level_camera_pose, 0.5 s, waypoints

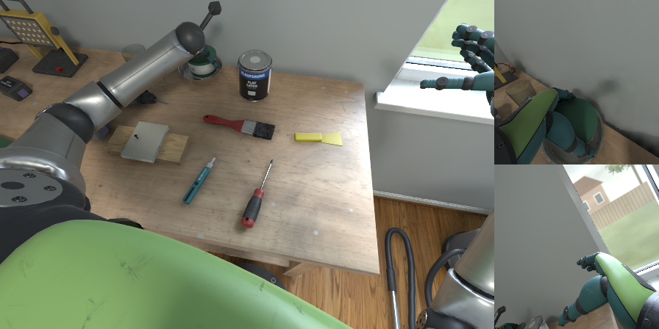R 357 262 371, -72 20 66, 57 -38 73, 96, tips 15 -12 123, 21 106 124, 4 106 125, -13 107 122, -28 104 102. L -142 482 690, 31 86 40, 71 7 -70, 96, tips 15 8 124, 21 -107 123, 4 -102 126, -13 -101 122, -28 -99 105. Camera 1434, 0 87 50, 100 0 0
R589566343428520566557462573096t500500500i500500500m500500500r500500500l500500500 L464620423531586540571507430096t500500500i500500500m500500500r500500500l500500500

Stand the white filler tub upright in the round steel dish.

L465623422531587540571507430085t499498500i500502500m500501500r501500500
